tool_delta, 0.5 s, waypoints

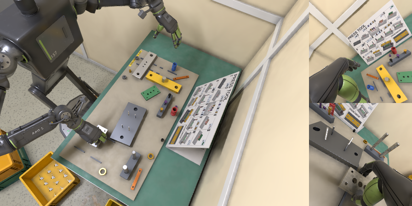R -220 928 295, 1 100 3, 89 0 -45, 51, tips 15 13 125, 24 79 125, 6 79 125, -10 42 56, -22 42 51. L 100 679 702, 0 100 0, -89 0 45, 96, tips 15 12 123, 21 -106 124, 4 -106 125, -13 -107 122, -28 -104 102. Base. Camera 972, 6 88 46, 100 -7 0

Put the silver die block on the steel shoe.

R501500494500496499485t504546485i498476495m500477493r500501500l500500500 L500500500500500500500 B500500500
